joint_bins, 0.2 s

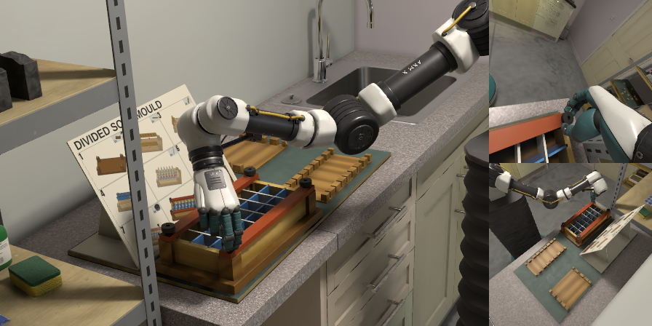R joints 48 26 62 54 -99 -66, 572 -359 113, 0 -1 -100, 46 89 -1, 20, tips 15 28 125, 24 63 125, 7 64 125, -10 40 63, -21 39 57. Torso joints 451. Base. Camera 1407 628 815, -62 -68 -39, -73 69 -6

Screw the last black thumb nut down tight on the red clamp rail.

99 131 174 112 157 203 14 128 128 128 128 128 128 128 128 128 128 129 127 128 129 127 128 128 128 128
